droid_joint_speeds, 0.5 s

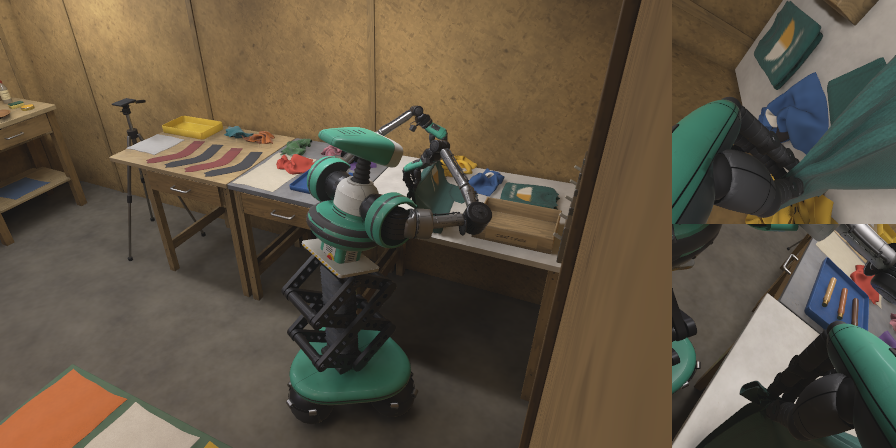R joints 97 29 -57 111 115 -89 -32, 365 19 192, 0 1 -100, -47 88 1, 1, tips 14 34 125, 20 50 125, 3 52 126, -12 48 122, -27 49 109. L joints 104 34 -58 55 88 -79 -48, 718 229 190, 22 10 -97, -47 88 -2, 2, tips 15 -33 125, 21 -51 126, 3 -50 126, -12 -48 122, -27 -49 109. Torso joints 141. Base. Camera -853 -1352 1164, 44 72 -53, 83 -55 -5

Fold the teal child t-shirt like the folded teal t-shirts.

[-0.10, 0.01, -0.06, 0.07, -0.10, 0.07, -0.03, 1.00, 0.000, 0.000, 0.000, 0.000, 0.000, 0.000, 0.000, 0.000, 0.000, 0.000, 0.000, 0.000, 0.000, 0.000, 0.000, -0.12, 0.08, 0.00, 0.14, -0.03, 0.07, 0.04, 1.00, 0.000, 0.000, 0.000, 0.000, 0.000, 0.000, 0.000, 0.000, 0.000, 0.000, 0.000, 0.000, 0.000, 0.000, 0.000, 0.000, 0.000, 0.000, 0.000]
